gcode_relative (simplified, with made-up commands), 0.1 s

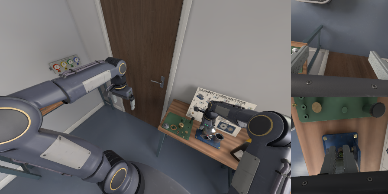R 566 -165 95, 1 0 -100, 100 -7 1, 12. L 332 315 338, 0 0 -100, 0 100 0, 110. Base. Camera 49 38 742, 66 32 -68, 44 -90 0

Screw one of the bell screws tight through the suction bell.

T1 G91 G1 X5.4 Y0.2 Z0.3 A0.0 B0.0 C0.0 S11.3
T2 G91 G1 X-1.0 Y-0.4 Z0.4
